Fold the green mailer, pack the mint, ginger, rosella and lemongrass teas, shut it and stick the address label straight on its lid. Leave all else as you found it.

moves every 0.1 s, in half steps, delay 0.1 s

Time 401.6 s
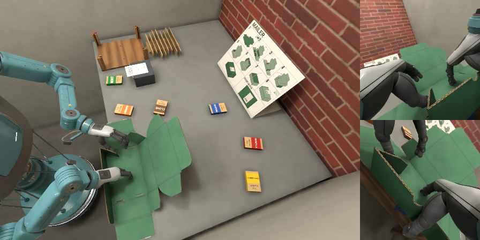C560 R443705292498600491591506542096t516492623i522606624m504607625e375684240 L444693325548577458413548488055t515488624i521417626m504418625e365676406

Lt501502500
Rm501491502
hold
Rm501491502
hold
Lt500501500
hold
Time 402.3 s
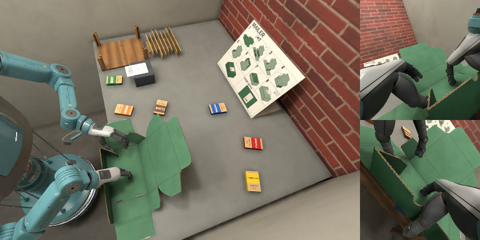C560 R443705292498600491590506542096t516492623i522606624m504607625e375684240 L444693325548577458413548488057t515489624i521417626m504418625e365676406

hold
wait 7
Rt501501501m501491503
hold
Lt500499500
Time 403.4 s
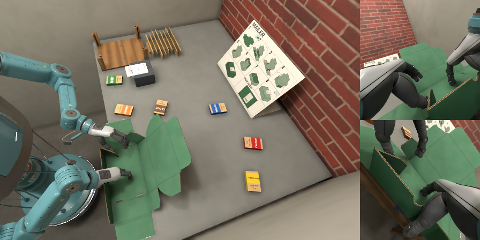C560 R443705292498600491590506542096t516492623i522606624m504606625e375684240 L444693325548577458413548488057t515489624i521417626m504418625e365676406

Rm500492502
hold
Rt500500499
hold
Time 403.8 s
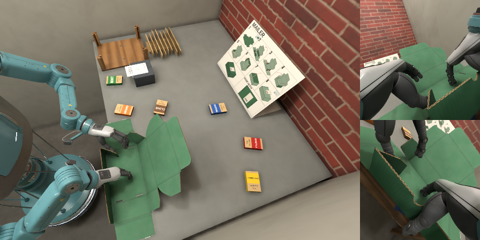C560 R443705292498600491590506542096t516493624i522606624m504605626e375684240 L444693325548577458413548488056t515489624i521417626m504418625e365676406

Rm501493501
hold
Rm501494501
Lt501500501
hold
Rt499500500m501494502
Rm501495502 Lt502499500
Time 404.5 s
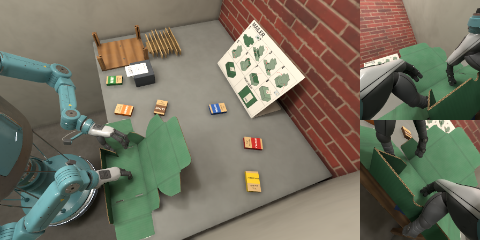C560 R443705292497600491590506542096t515492623i522606624m504605625e375684240 L444693325548577458413548488056t515489625i521417626m504418625e365676406

hold
hold
hold
Rt500501500 Lt501500499
Rm500495502
Rm500496502 Lt501501499
Rt501500500
Lt500501500
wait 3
Rm501496502
Lt500501501
hold
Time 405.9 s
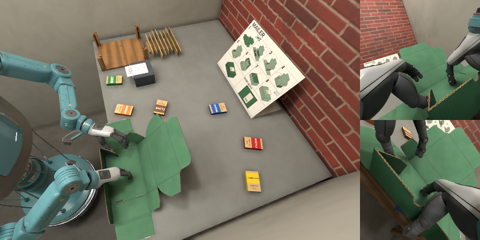C560 R443705292498600491590506542096t516492623i522606624m504606626e375684239 L444693325548577458413548488056t515489625i521417626m504418625e365676406

hold
Rm501497501 Lt500501500
L503502501
hold
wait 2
